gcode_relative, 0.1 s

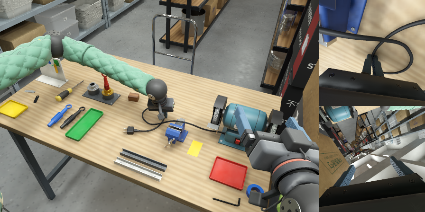R 785 -252 482, 46 88 -9, -86 47 23, 102. L 833 279 17, 27 17 -95, -79 60 -11, 6. Camera 437 -478 833, 33 67 -66, 90 -44 0

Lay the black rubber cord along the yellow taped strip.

T1 G91 G1 X-0.3 Y11.2 Z-2.2 A-3.0 B-1.9 C-0.1 S95.3
T2 G91 G1 X-1.5 Y3.0 Z2.8 A-1.3 B-0.3 C3.2 S0.4
